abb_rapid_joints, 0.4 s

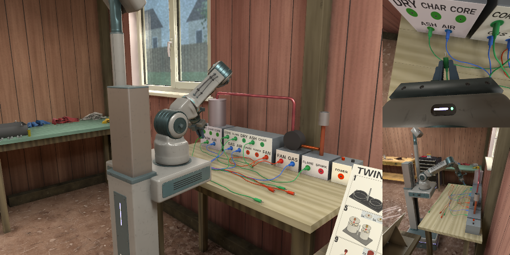R joints 6 56 57 106 84 -51 -84, 584 293 111, 49 4 -87, 11 -99 1, 12. Torso joints 569. Base. Camera -765 -890 522, 71 67 -19, 68 -73 -2
MoveAbsJ [5.5,55.7,56.6,105.6,84.2,-51.3,-84.4], vmax, fine, tool0;
g_MoveTo 12.1;
Set_torso [569.0];
Set_base [0.0,0.0,0.0];

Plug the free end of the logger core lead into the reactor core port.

MoveAbsJ [4.6,57.2,55.4,100.3,87.0,-56.5,-79.1], vmax, fine, tool0;
g_MoveTo 7.9;
Set_torso [569.9];
Set_base [-0.1,0.0,0.0];
